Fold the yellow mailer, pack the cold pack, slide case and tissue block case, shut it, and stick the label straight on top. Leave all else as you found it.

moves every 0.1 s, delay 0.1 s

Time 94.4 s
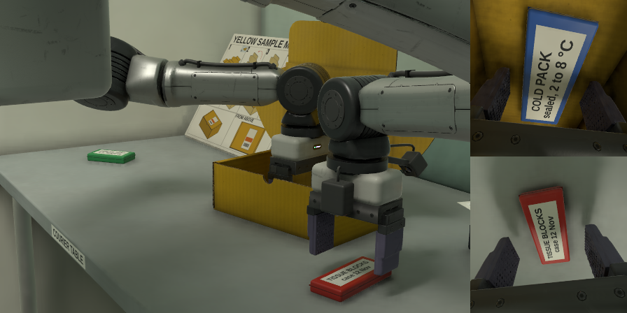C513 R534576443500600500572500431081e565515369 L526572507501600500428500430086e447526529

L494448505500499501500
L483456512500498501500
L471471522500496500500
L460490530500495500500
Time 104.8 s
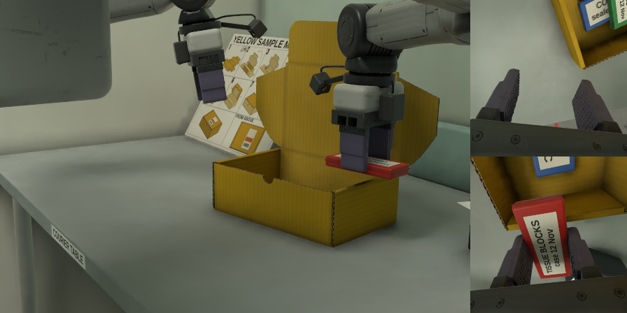C513 R539556488500600500571500570044e557496407 L484540540517598493506492401066e397506544

R468501545 L479492518500514496500
R468501544 L493492511500514496500
R473509537501501500500 L503492505500515496500
R483523525 L506490504500517495500
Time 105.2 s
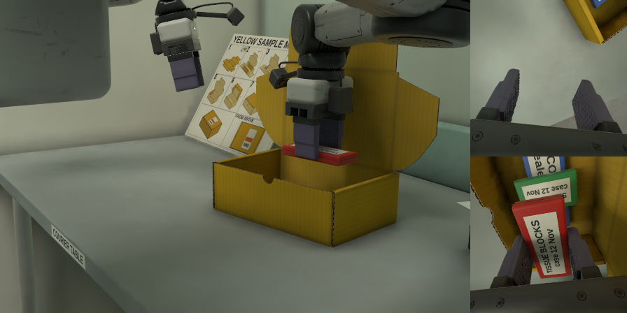C513 R528558504500600500572500569044e542499425 L481537545521597489487492401066e391502544

R492532512e480514514 L506489504500519495500
R497532504 L506489504500519495500
R500526501 L507489505500519495500
R501519500 L506489505500519495500
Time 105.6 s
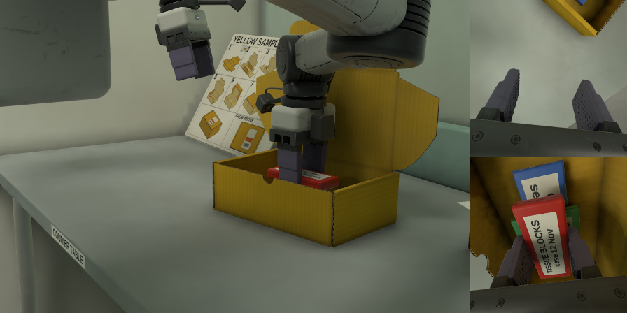C513 R526571508500600500572500569044e535505429 L484531547525595482456494411066e393501544

R501512500 L504491504500515496500
R500505499
hold
R500501499500500500500
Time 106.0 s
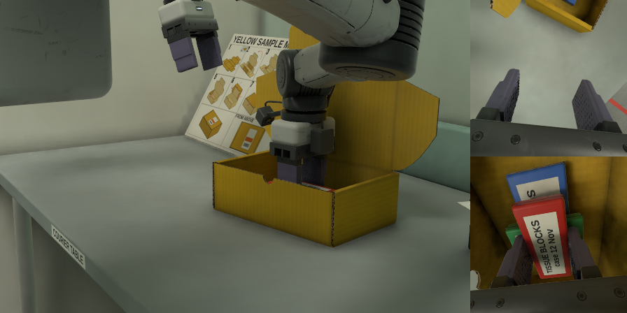C513 R526573508500600500572500569044e534507429 L485530548525594479447496415066e394501544

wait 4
L499500499
hold
hold
hold
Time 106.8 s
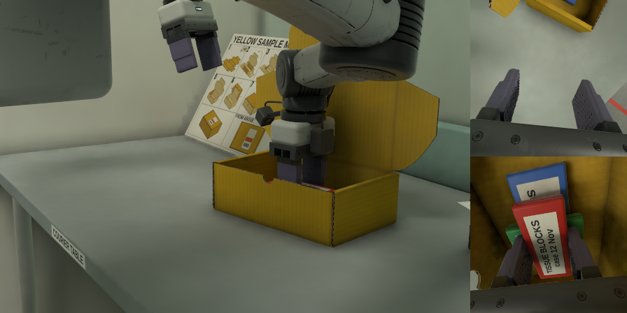C513 R526573508500600500572500569044e534507429 L485530548525595479447496415066e394501544

R500502499500500500517 L500500500500500500466
hold
hold
hold
hold
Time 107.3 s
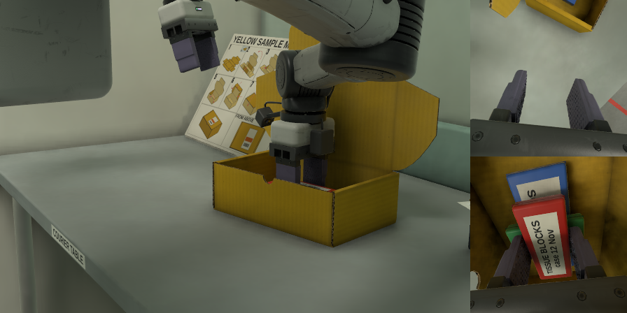C513 R525573507500600500572500569058e534507429 L485530548525595479447496415042e394501544

R501499500
hold
hold
R500491500
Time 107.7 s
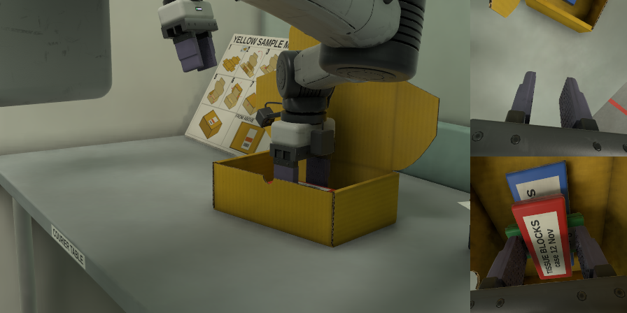C513 R526573507500600500572500569061e534507429 L485530548525594479447496415032e394501544

R500475500
R502459499
R504450495e518472494
R511454485501500502500e527474483
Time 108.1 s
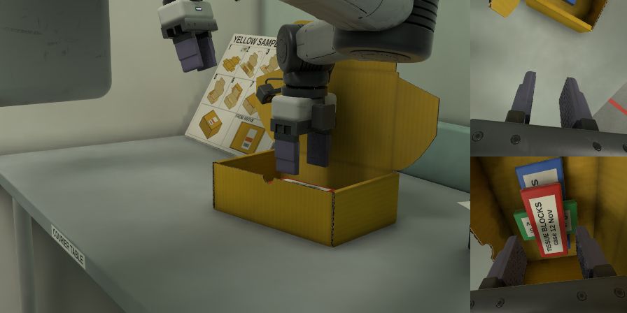C513 R526558507500600500572499569061e540499427 L485529548525594479447496415032e394501544

R521466472503500504500e538483465
R529478461504500506500e542492455
R531483456505500506500
R532485456505500506500 L505494495501501501500e506497502
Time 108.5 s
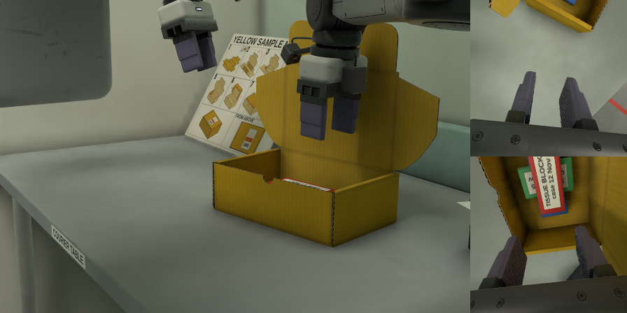C513 R537546492494600507572500569061e556493409 L485530547525594479447496415032e394501544

R531487456505500506500 L513484487502503502500
R533485458505500507500 L522474478504504504500
R536483461505500507500 L528468472505505505500
R538478473505500507500 L532466471505506506500
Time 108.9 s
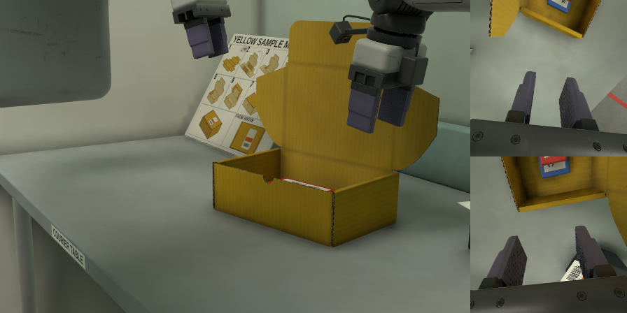C513 R551539474485598515572501569061e567493386 L493520539520597483443497418032e406501546

R539471491506500507500e508489479 L535467473505506506500e555485503
R539467510506500507500 L540471478505506506500e556474501
R537466524506500506500 L545474483505506506500e556464498
R527480535504500505500 L549480488505506506500e554460494
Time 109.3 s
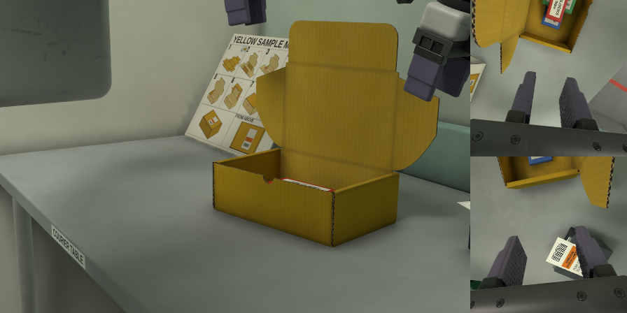C513 R567526476475594523572502570061e568488384 L510507529509599489436498423032e430491546

R514501543503500503500 L551484492505506506500e554457489
R502519540 L552490495505506505500
R495528527 L551496497506505505500
R492532514 L540511496504504504500e539490481
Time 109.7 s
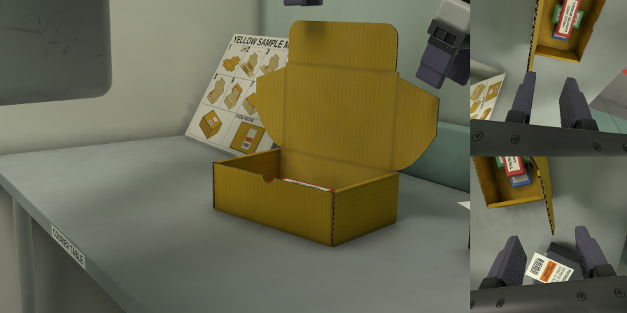C513 R570532491472593525572502570061e562490400 L534503526499600497429497429032e454478539

R491532509 L521528497
R491524507 L505537500
R494512504 L498538501
L499526500
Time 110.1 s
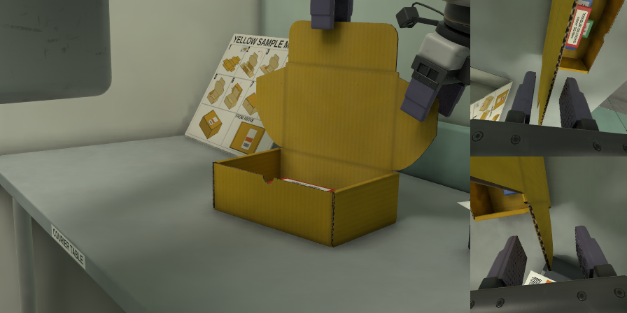C513 R567540494472593526572502570061e559495403 L537515526498600498429497430032e458482537

L501512499
hold
L499500501
hold
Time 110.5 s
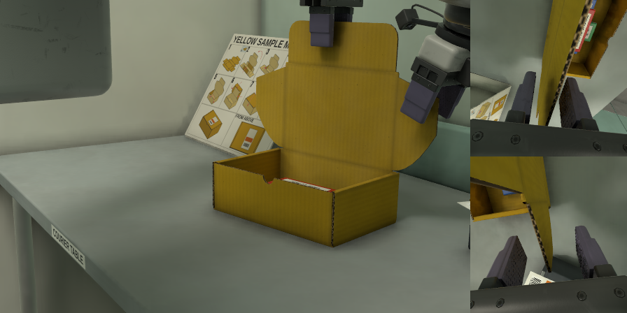C513 R568540494473593526572502570061e559495403 L537518525498600498429498430032e457483537

hold
R500500500500500500460 L500500500500500500468
R500500500500500500460 L500500500
R500500500500500500460
hold
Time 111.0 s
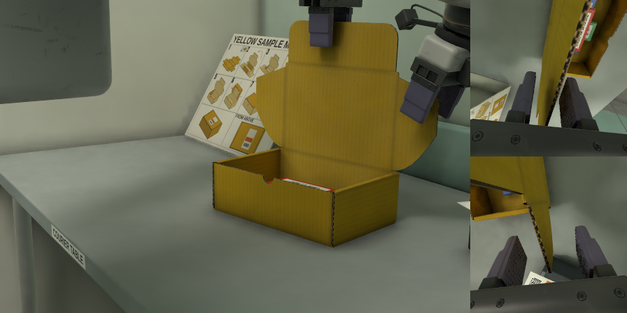C513 R568540494473593526572502570052e559495403 L537518525499600498429498430024e457484537

R500500500500500500460
R500500500500500500460
R500500500500500500466
hold
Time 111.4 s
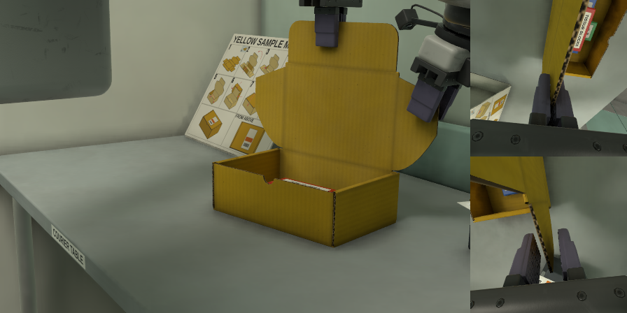C513 R568540494473593526572502570011e559495403 L537518525499600498429498430002e457484537

hold
hold
L500500500501500499500
L499500499504500496500
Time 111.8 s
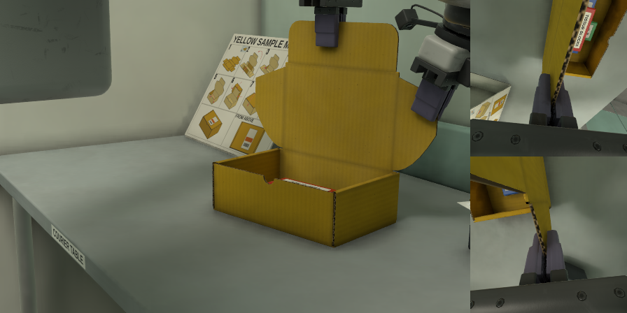C513 R568540494473593526572502570002e559495403 L537518525499600498429498430002e457484537

L498500498508500492500
L497501497511500489500
L497501497513500488500
L497502497513500487500
